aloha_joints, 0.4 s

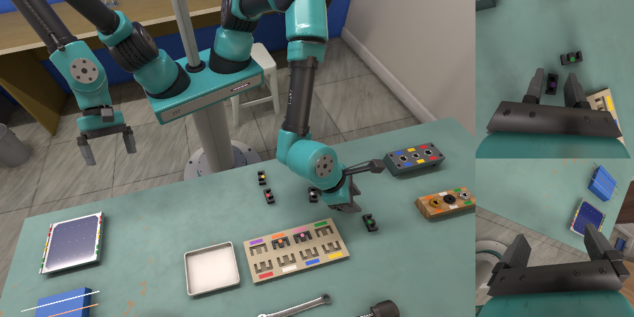R joints 10 8 136 59 -21 70, 433 -375 173, 63 -17 -76, 30 -84 44, 94. L joints -14 61 88 -83 53 -54, 793 124 51, 40 48 -78, 77 -64 0, 37. Camera 953 -221 663, -56 20 -80, 45 89 -9
[-0.240, 1.069, 1.533, -1.447, 0.929, -0.938, 0.40, 0.175, 0.137, 2.378, 1.036, -0.362, 1.216, 1.00]

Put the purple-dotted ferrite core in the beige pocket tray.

[-0.234, 1.075, 1.535, -1.464, 0.925, -0.926, 0.40, 0.175, 0.137, 2.378, 1.037, -0.362, 1.215, 1.00]
